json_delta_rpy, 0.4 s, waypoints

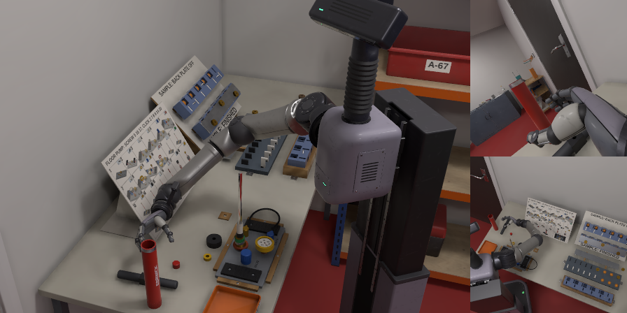R 529 -130 135, -16 97 -17, 99 17 3, 58, tips 12 4 105, 18 75 105, 3 75 105, -10 76 102. Base. Camera 662 1024 1126, -25 -81 -53, -96 29 0

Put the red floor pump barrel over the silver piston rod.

{"arm": {"position": {"x": 40.1, "y": 40.7, "z": 1.6}, "rotation": {"roll": 7.4, "pitch": 3.2, "yaw": -4.8}, "grip": 0.74, "thumb": {"thumb_x": 0.1, "thumb_y": -1.0, "thumb_z": 0.0}, "index": {"index_x": 0.0, "index_y": 0.2, "index_z": 0.0}, "middle": {"middle_x": 0.0, "middle_y": 0.5, "middle_z": 0.0}, "ring": {"ring_x": 0.0, "ring_y": -0.2, "ring_z": 0.0}}, "base": {"forward": 0.0, "left": 0.3, "turn_left": 0.0}}
